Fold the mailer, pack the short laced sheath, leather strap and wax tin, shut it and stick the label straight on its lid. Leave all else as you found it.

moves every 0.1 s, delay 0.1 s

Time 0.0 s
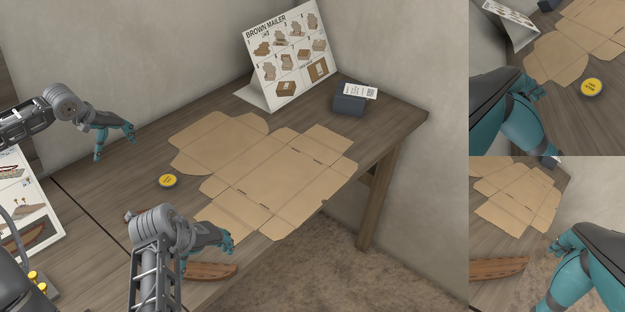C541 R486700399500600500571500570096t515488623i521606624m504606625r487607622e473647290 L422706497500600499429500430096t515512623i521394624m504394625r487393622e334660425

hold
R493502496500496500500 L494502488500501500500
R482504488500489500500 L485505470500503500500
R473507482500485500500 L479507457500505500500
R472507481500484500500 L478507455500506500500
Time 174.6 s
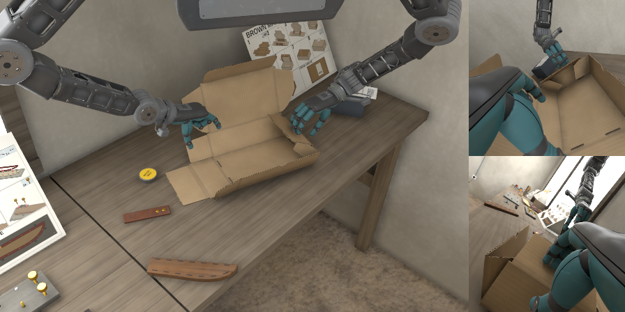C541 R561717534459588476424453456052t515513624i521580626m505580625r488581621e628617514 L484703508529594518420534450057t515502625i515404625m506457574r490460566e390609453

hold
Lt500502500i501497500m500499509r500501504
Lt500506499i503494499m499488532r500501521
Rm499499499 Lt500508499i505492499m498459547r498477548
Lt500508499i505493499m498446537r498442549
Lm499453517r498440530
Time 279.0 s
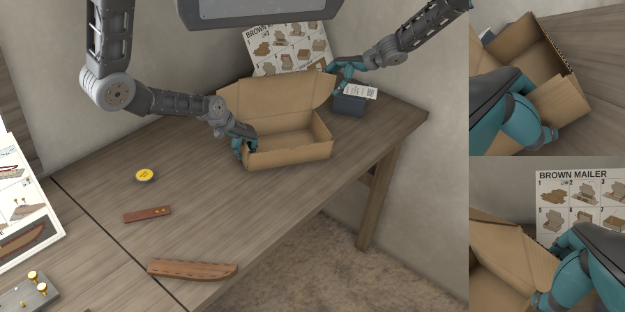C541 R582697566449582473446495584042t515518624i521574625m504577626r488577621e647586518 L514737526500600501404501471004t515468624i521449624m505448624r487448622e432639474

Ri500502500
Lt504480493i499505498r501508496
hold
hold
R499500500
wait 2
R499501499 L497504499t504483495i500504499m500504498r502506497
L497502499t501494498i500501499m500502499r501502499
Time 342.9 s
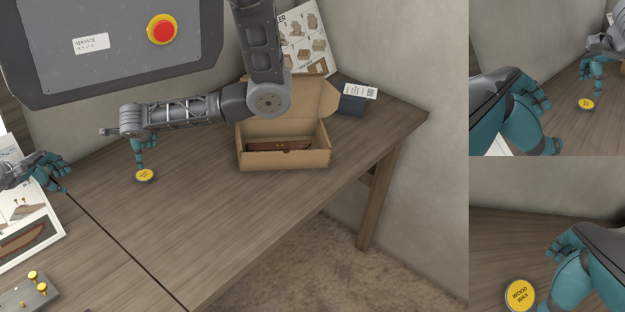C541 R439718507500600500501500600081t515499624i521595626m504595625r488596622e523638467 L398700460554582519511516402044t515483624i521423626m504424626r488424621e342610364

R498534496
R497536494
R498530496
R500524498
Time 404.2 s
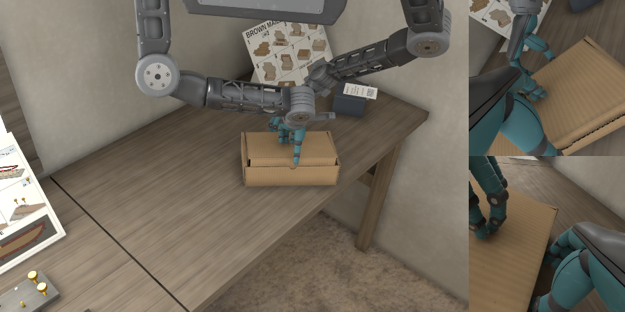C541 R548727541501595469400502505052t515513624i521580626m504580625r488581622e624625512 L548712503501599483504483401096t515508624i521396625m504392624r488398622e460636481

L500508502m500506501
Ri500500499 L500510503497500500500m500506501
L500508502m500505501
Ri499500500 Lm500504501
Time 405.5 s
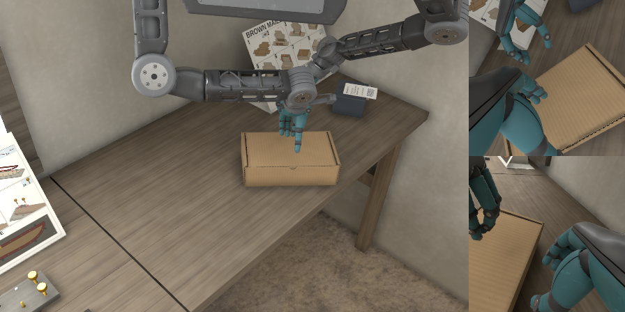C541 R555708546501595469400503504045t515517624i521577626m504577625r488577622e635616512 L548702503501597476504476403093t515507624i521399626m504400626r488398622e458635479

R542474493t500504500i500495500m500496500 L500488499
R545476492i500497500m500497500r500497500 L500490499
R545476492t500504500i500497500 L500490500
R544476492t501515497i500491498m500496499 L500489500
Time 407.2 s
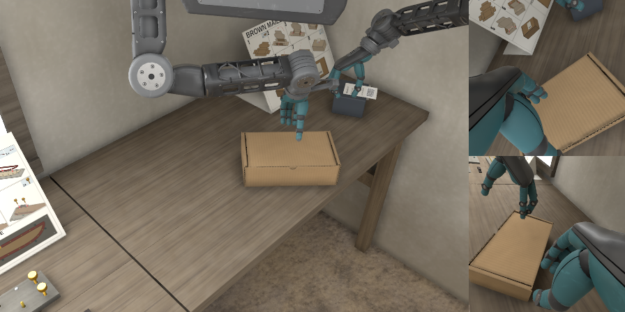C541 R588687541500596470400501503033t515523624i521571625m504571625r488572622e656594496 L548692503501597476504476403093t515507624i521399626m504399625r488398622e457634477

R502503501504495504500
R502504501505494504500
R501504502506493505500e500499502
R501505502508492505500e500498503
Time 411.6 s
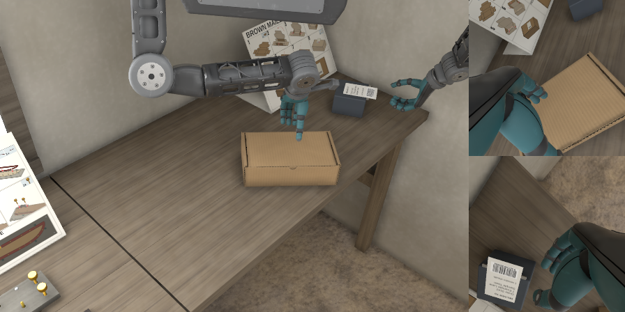C541 R639706571425531559527595484033t515523624i521571625m504571625r488572622e657587504 L548692503501597476504476403093t515507624i521399626m504399625r488398622e457635477

R506500500503497497500e500500501
R503500500502498498500
R501501500501499499500
R501500500
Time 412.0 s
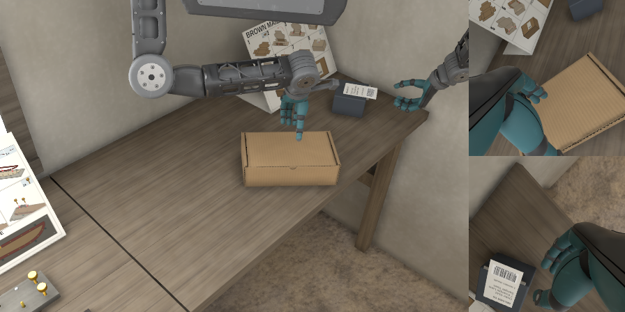C541 R641706570424532557532594489033t515523624i521571625m504571625r488572622e657587504 L548692503501597476504476403093t515507624i521399626m504399625r488398622e457635477

hold
hold
hold
R500510514
R501519528
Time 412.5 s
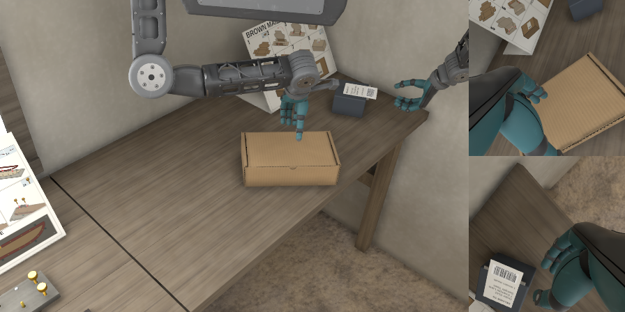C541 R641706570424532557532594490033t515523624i521571625m504571625r488572622e657587504 L548692503501597476504476403093t515507624i521399626m504399625r488398622e457635477

R499523534
R500521531499500499500
R500513518
R500505507
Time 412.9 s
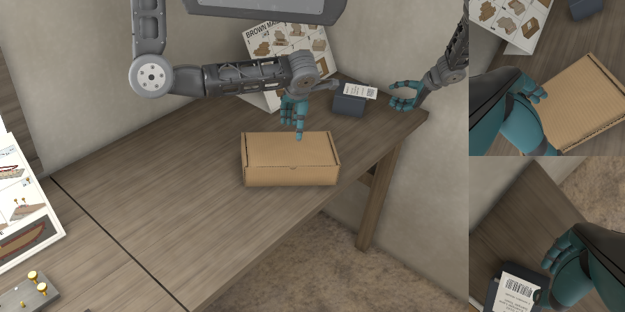C541 R642715583424532556532594490033t515523624i521571625m504571625r488572622e648599515 L548692503501597476504476403093t515507624i521399626m504399625r488398622e457635477

hold
hold
hold
hold
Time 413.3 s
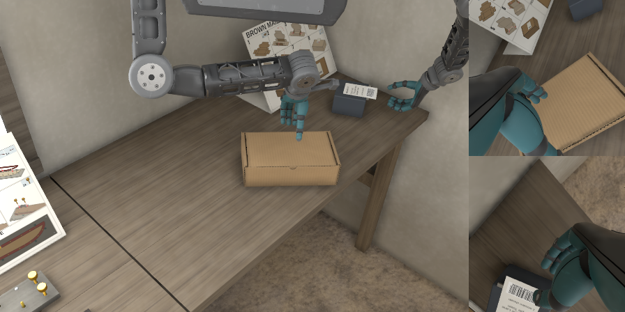C541 R642716585424533556533594489033t515523624i521571625m504571625r488572622e646601517 L548692503501597476504476403093t515507624i521399626m504399625r488398622e457635477

R489507510500501500500
R478514519
R476513520501501500500
R484508513
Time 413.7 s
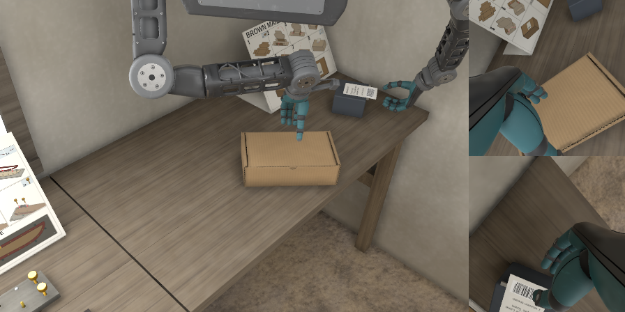C541 R637719589424533557533594489033t515523624i521571625m504571625r488572622e642604519 L548692503501597476504476403093t515507624i521399626m504399625r488398622e457635477

R490504509
R490503508
R494501505
R498500501
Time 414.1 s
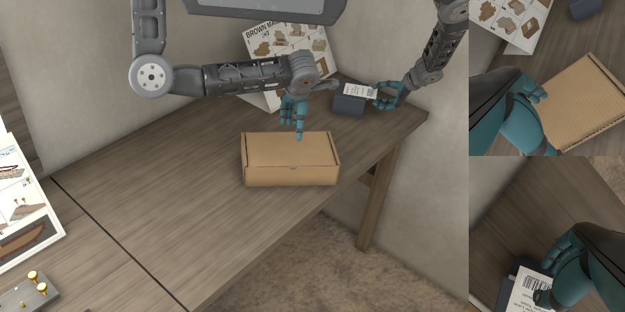C541 R631721594425533557533594489033t515523624i521571625m504571625r488572622e638607522 L548692503501597476504476403093t515507624i521399626m504399625r488398622e457635477

hold
Rt500503500i500496500m500496500r500495500
hold
Rt500503500i500496500m500496500r500495500
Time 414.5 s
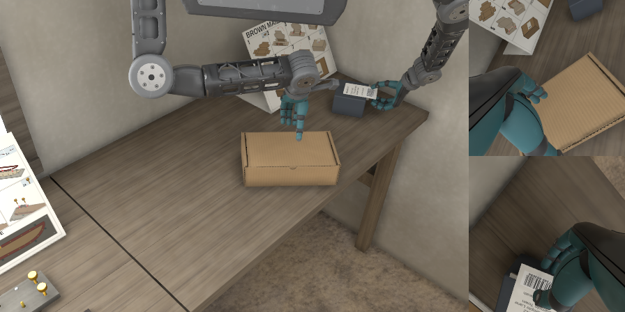C541 R631721594425533557533594489032t515524624i521570625m504570625r488570622e638607522 L548692503501597476504476403093t515507624i521399626m504399625r488398622e457635477

Rt500503500i500496500m500496500r500495500
Ri500496500m500496500r500495500
Rt500502500i500496500m500496500r500495500
Rt500503500i500496500m500496500r500495500
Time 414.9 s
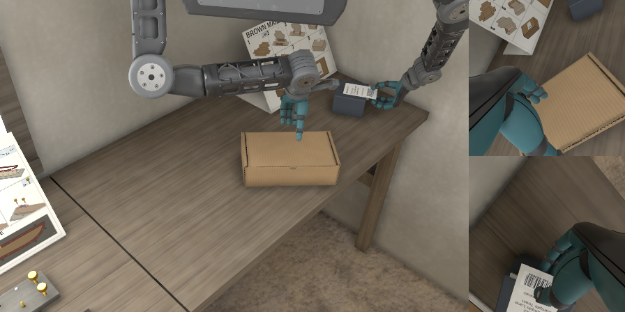C541 R631721594425533557533594489022t515527624i521564625m504565625r488563622e638607522 L548692503501597476504476403093t515507624i521399626m504399625r488398622e457635477

Ri500496500m500496500r500495500
Rt500503500i500496500m500496500r500495500
Rt500503500i500496500m500496500r500495500
Rt500503500i500495500m500496500r500495500
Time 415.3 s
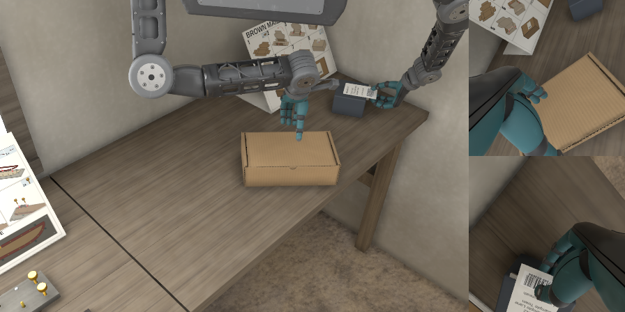C541 R631721594425533557533594489015t515530624i521559625m504560625r488557622e638607522 L548692503501597476504476403093t515507624i521399626m504399625r488398622e457635477

Rt500503500i500495500m500496500r500495500
Rt500503500i500495500m500496500
Rt500503500i500495500m500495500
Rt500504501m500496500
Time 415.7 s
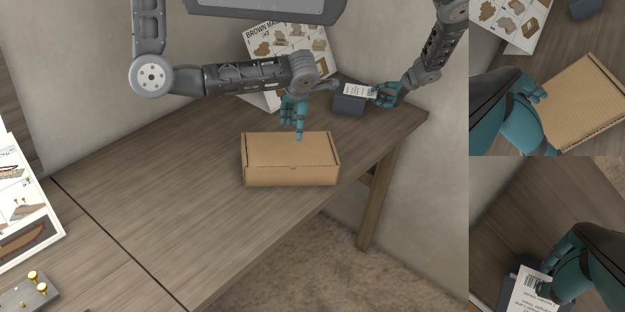C541 R631721594425533557533594489006t515534624i521554625m504555625r487551622e638607522 L548692503501597476504476403093t515507624i521399626m504399625r488398622e457635477

Rt500502500i500498499m500499500
R501500500t500509498i499494498m500498499
R504498499t501515494i499491496m500496498r500496500
R508497497t501516494i499489496m500495498
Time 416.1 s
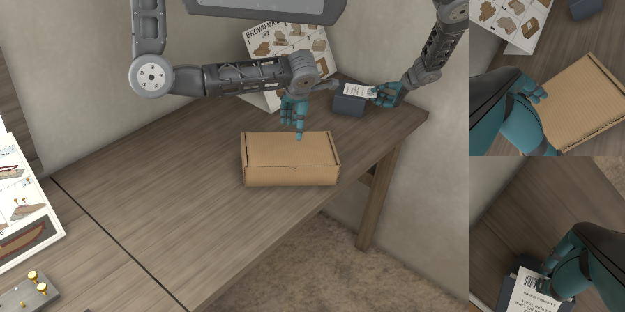C541 R631721594425533557533594489000t515537624i521550625m504551625r488551622e638607522 L548692503501597476504476403093t515507624i521399626m504399625r488398622e457635477

R512495496
R514493495
R512489495
R511484493m500495498e514482496
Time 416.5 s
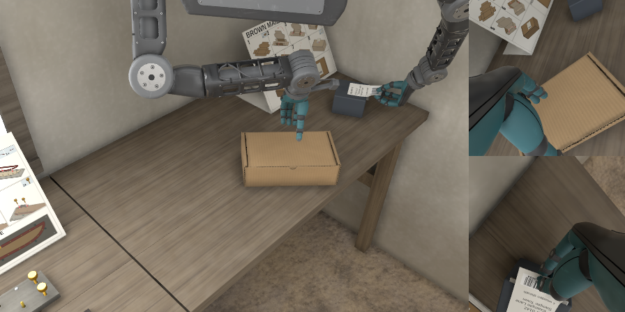C541 R635719593425533558533594489000t515539623i522549625m504550625r487547622e641605521 L548692503501597476504476403093t515507624i521399626m504399625r488398622e457635477

R512477491
R511471491
R509464489
R507461488
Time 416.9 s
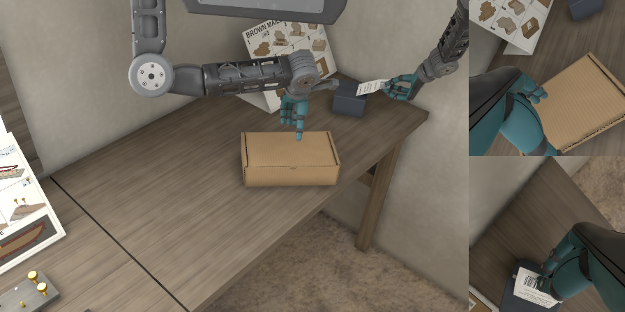C541 R640710589425533558533594489000t515539624i522549625m503550625r488547622e649595518 L548692503501597476504476403093t515507624i521399626m504399625r488398622e457634477

R504474492500500501500
hold
hold
hold
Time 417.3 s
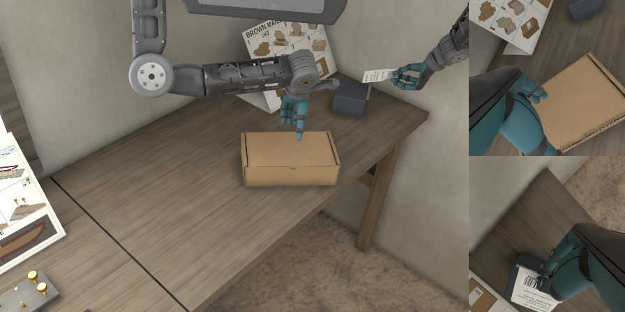C541 R642699586425533558533594489000t515539624i522549625m503550625r488547622e656584512 L548692503501597476504476403093t515507624i521399626m504399625r488398622e457634477

hold
hold
hold
Ri498489495m501495497 L500502500499502500500
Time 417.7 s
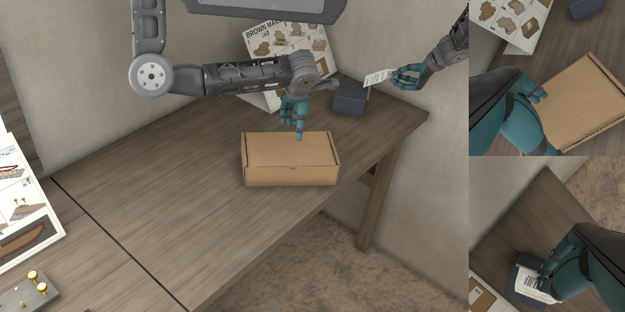C541 R642699586425532558532594489000t515539624i522549625m503550625r488547622e655584512 L548692503501597476504476403093t515507624i521399626m504399625r488398622e457634477

L498504500498506500500
L496507500496511501500
L495509500495515501500
L494511501495518500500e488503508
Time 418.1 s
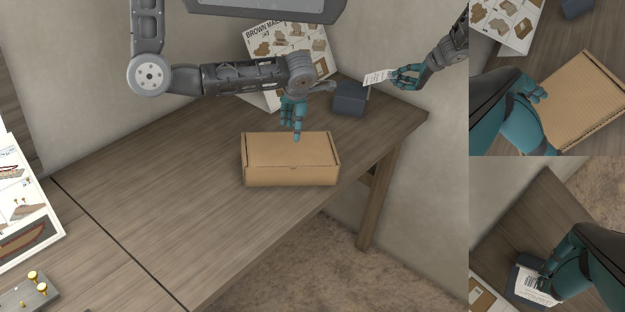C541 R642699586425532558532594489000t515539623i520549625m504550625r488547622e655584512 L547694502498596473495473404093t515507624i521399626m504399625r488398622e456635479

L492512502495522499500e485502508
L491511503495525498500e483502511
L491510506495527497500e482502513
L490510507496529496500e481501515
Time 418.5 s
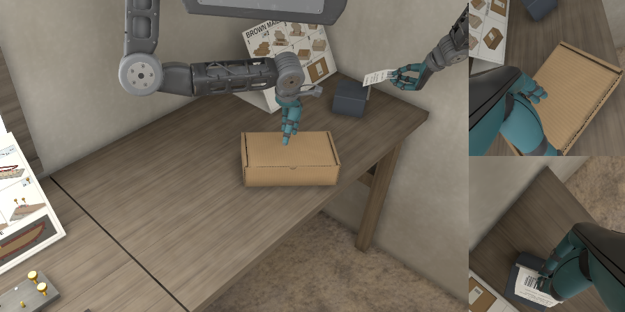C541 R642699586425532558532594489000t515539623i520549625m504550625r488547622e656584512 L543699503489594468465466413093t515507624i521399626m504399625r488398622e449636483

L490508509498529495500e480500516
L490505512500529494500e479500516
L491502515501529492500e479499516
L491501517502528491500e479498516
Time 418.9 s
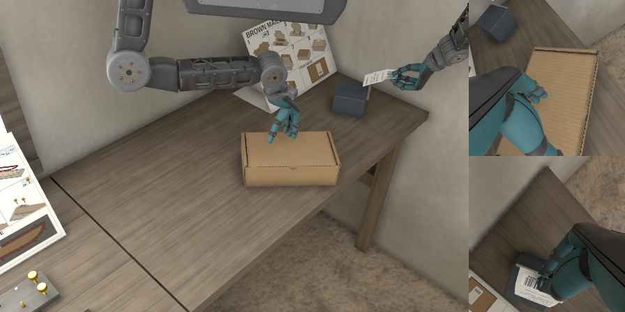C541 R642699586425532558532594489000t515539623i520549625m504550625r488547622e656584512 L539702507482594472429468438093t515507624i521399626m504399625r488398622e441636490

L492498518504526490500e480497516
L493496519506523490500e481496515
Rt502513496 L494495519507520491500e483496514
L495495518507518491500e485496513
